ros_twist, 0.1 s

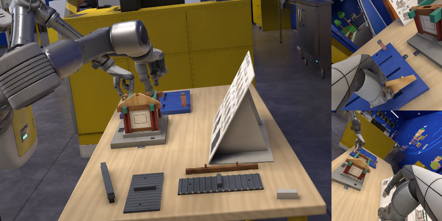R 532 -79 239, 9 26 -96, 32 91 28, 24, tips 14 23 134, 17 79 135, 7 47 80, -11 43 71. L 398 586 55, 0 0 -100, -100 8 0, 0, tips 17 -38 134, 17 -60 135, 7 -48 69, -11 -45 61. Base. Camera 558 -1387 536, 0 96 -27, 99 -3 -11

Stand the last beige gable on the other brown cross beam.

right_twist: {linear: {x: 0.000, y: 0.000, z: 0.000}, angular: {x: 0.00, y: 0.00, z: 0.00}}
right_gripper: {position: 0.024}
right_thumb: {thumb_x: 0.000, thumb_y: 0.000, thumb_z: 0.000}
right_index: {index_x: 0.000, index_y: 0.000, index_z: 0.000}
right_middle: {middle_x: 0.000, middle_y: 0.000, middle_z: 0.000}
right_ring: {ring_x: 0.000, ring_y: 0.000, ring_z: 0.000}
left_twist: {linear: {x: 0.007, y: -0.026, z: 0.051}, angular: {x: 0.00, y: 0.01, z: -0.20}}
left_gripper: {position: 0.000}
left_thumb: {thumb_x: 0.000, thumb_y: 0.000, thumb_z: 0.000}
left_index: {index_x: 0.000, index_y: 0.000, index_z: 0.000}
left_middle: {middle_x: 0.000, middle_y: 0.000, middle_z: 0.000}
left_ring: {ring_x: 0.000, ring_y: 0.000, ring_z: 0.000}
cmd_vel: {linear: {x: 0.000, y: 0.000}, angular: {z: 0.00}}
